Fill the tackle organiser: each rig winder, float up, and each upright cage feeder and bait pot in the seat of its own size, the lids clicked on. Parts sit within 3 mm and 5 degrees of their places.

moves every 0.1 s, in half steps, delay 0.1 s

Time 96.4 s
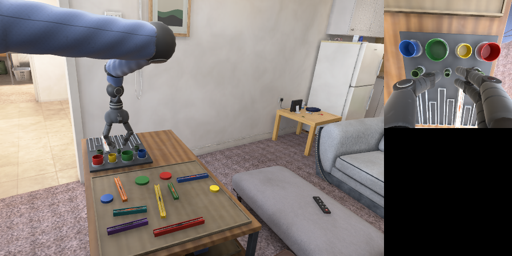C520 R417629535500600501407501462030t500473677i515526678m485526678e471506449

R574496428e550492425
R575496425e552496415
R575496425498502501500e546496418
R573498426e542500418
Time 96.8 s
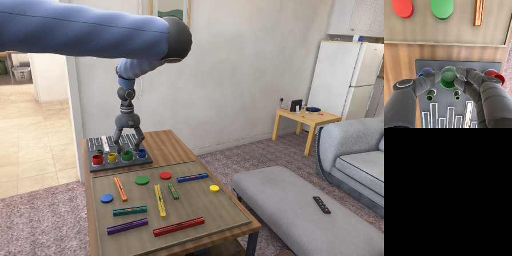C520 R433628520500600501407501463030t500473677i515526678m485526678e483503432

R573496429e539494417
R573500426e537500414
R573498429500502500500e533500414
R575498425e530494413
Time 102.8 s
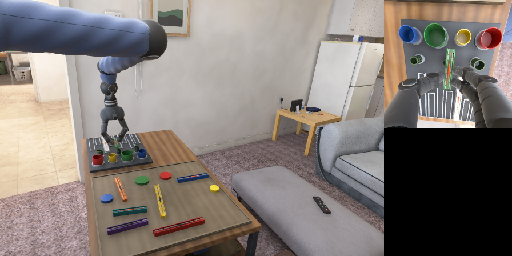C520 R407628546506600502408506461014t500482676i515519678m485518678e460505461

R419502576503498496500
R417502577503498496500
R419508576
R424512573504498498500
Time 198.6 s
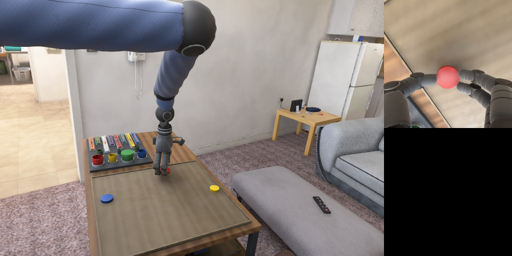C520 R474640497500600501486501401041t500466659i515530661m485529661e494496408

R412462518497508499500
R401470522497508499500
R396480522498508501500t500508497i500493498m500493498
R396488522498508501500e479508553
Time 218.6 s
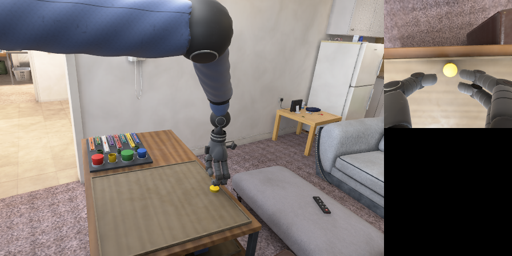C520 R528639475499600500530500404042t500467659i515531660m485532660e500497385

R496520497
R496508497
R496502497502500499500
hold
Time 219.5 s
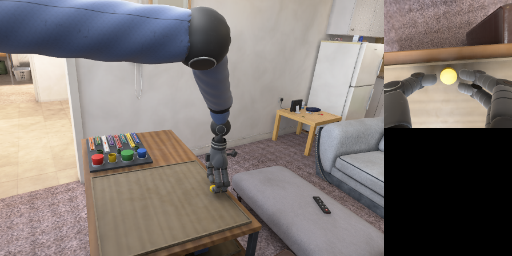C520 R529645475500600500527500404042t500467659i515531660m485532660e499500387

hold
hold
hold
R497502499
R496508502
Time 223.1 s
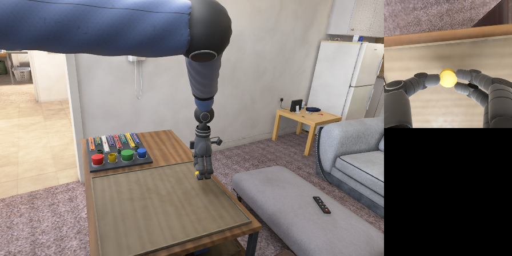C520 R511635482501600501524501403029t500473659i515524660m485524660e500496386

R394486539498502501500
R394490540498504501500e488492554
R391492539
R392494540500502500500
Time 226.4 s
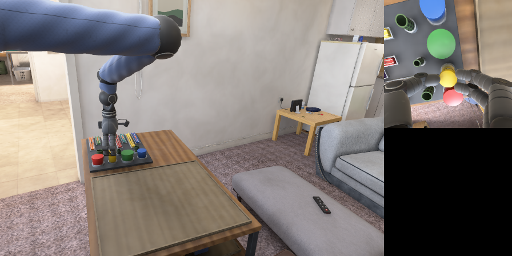C520 R411634520500600500515500401029t500473659i515524660m485524660e474502446

R491500496509500488500
R487504493517500477500
R485506494515500474500
R489506497509500475500
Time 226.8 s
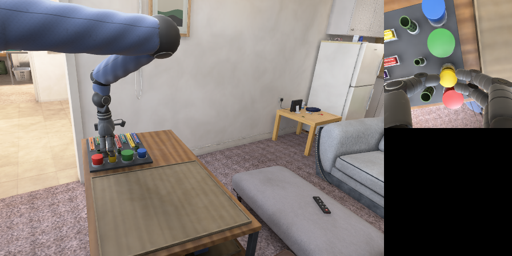C520 R410635519510599507515506401029t500473659i515524660m485524660e472502448

R500504500504500482500
R512500500500500496500
R513498500498500513500
R509500500496500525500
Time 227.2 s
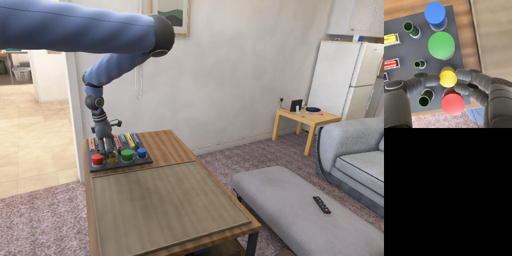C520 R411636520518598509516506401029t500473659i515524660m485524660e469502452

R504504500496500523500
R499506498499500514500
R494502501500500512500
R496500500500500512500
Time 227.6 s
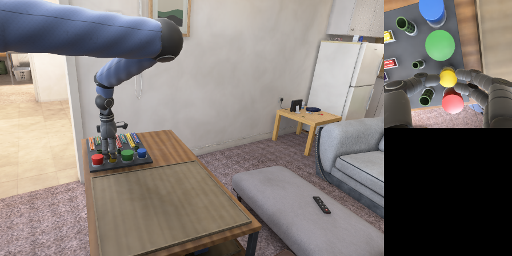C520 R412637520504600507515507401029t500473659i515524660m485524660e475504445

R496500497498500508500
hold
R497496499501500502500
hold
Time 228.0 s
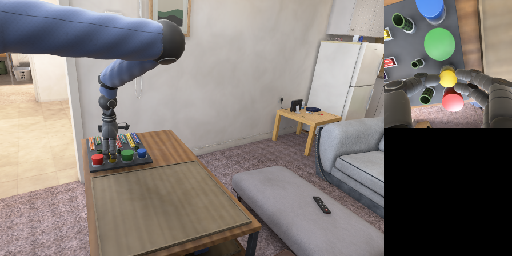C520 R411638520499600506514506401029t500473659i515524660m485524660e476505442

R497498499
hold
hold
R497500499t500511495i500490495m500491496
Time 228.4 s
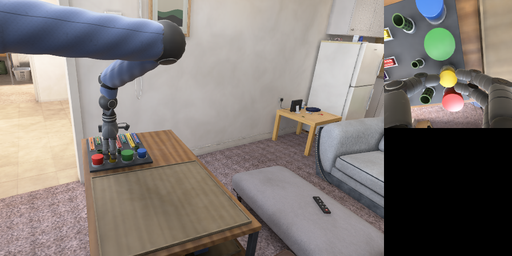C520 R411638520499600507514507401029t500473659i515524660m485524660e477506441

R497506499t500512495m500490496
R497512499t500513495i500488495m500489496
R497518499e496510505
R496520497
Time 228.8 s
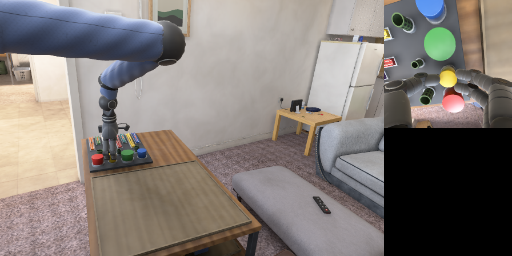C520 R411638520499600507514507401029t500473658i515524660m485524660e477506441

R498520496t500514494i500489496
hold
hold
R498512496t500507497i500494498m500494498
R498506496t500500501i500499500m500499500
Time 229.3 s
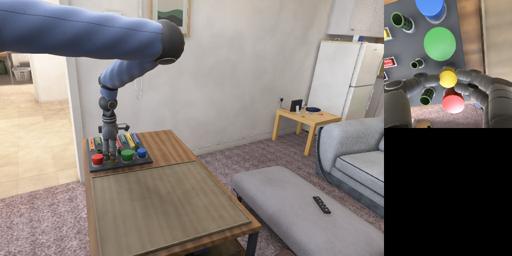C520 R411639520499600507514507401029t500472658i515524659m485524659e477506442

R498504496t500498500i500501500m500501500
Rt500497500i500503500m500503500
Rt500496501i500505500m500505500
R496500497t500494502i500507500m500507500
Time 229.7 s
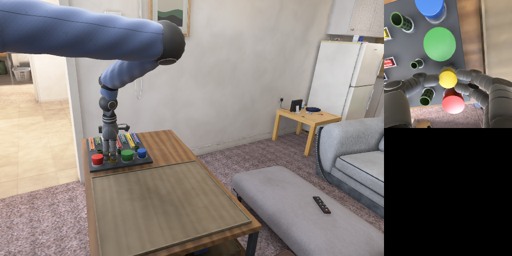C520 R412639520499600507514507401032t500470657i515525659m485525659e477506442

Rt500494502
Rt500496501i500504501
R497494499t500500499
R497482499t500502499
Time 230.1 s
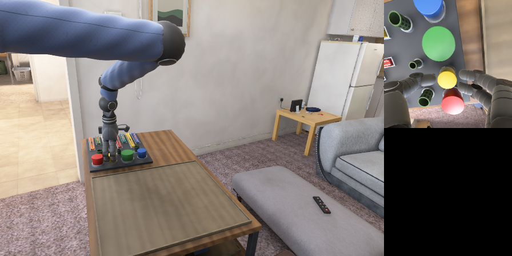C520 R411640520499600507514507401045t500464659i515531659m485532660e477506442

R498466501499500498500t500499502i500506505m500506506
R498446508497500499500t500494511i500514518m500514519
R500434516496500500500t500480517i500517515m500517515
R503422539496500500500t500475514i500522510m500522510
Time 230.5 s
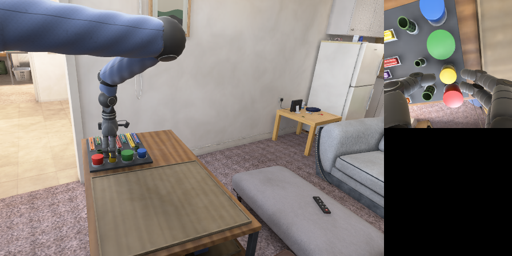C520 R411633520499600506514506401055t500462663i515539668m485539668e477502442

R507418560495500498500t500473507i500525503m500525503
R509418575495500498500t500474501i500527501m500526501e464446547
R508424578495500498500t500472500i500528500m500528500
R507436571t500480500i500521500m500521500e462454543
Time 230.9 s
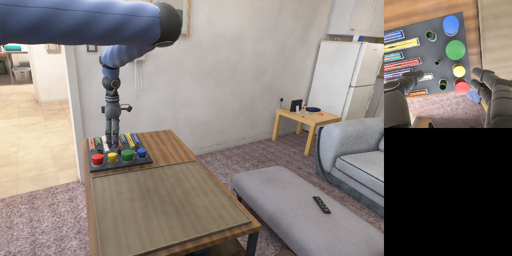C520 R413617531499600503514503401117t500429677i515569679m485569679e472492448

R507450558497500499500t500489500e460444540
R505462543t500495500e465452533
R502472529499500498500t500497499e477476521
R500486512t500500499
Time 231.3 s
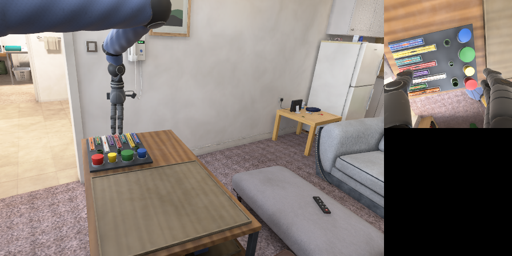C520 R415606544499600500514500401152t500408677i515591678m485591678e464480456

Rt500501500
hold
hold
hold
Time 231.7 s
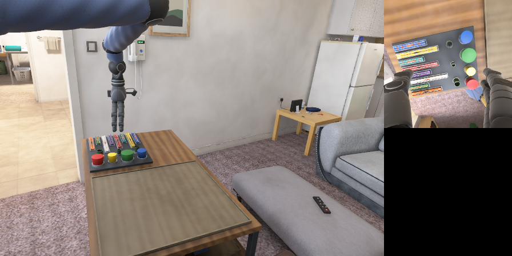C520 R415604546500600500514500401152t500408677i515591678m485590679e463479457

hold
hold
hold
hold
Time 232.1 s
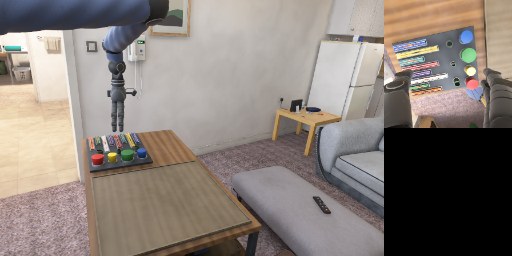C520 R415604546500600500514500401152t500408677i515591678m485590679e463479457

hold
hold
hold
hold
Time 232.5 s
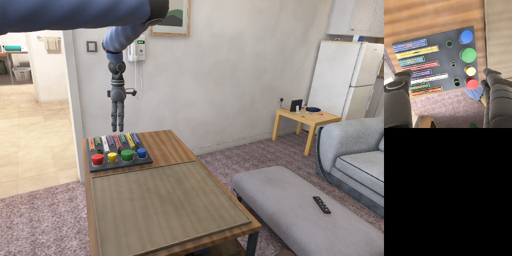C520 R415604546500600500514500401152t500408677i515591678m485590679e463479457

done
